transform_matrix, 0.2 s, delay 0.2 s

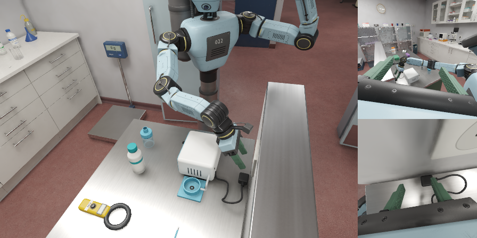R 674 -262 107, 38 33 -86, 74 -67 7, 62. L 325 101 520, 26 -96 -7, -94 -24 -25, 110. Camera 1078 -641 763, -71 27 -65, 43 90 -9
right matrix: 0.558 0.736 0.383 0.674 0.661 -0.673 0.332 -0.262 0.503 0.068 -0.862 0.107; gripper: 0.062
left matrix: -0.220 -0.940 0.261 0.325 -0.130 -0.237 -0.963 0.101 0.967 -0.246 -0.070 0.520; gripper: 0.110

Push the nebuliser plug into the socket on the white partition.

right matrix: 0.570 0.727 0.383 0.689 0.712 -0.670 0.211 -0.280 0.410 0.153 -0.899 0.080
left matrix: -0.221 -0.940 0.261 0.324 -0.130 -0.237 -0.963 0.101 0.967 -0.246 -0.070 0.520
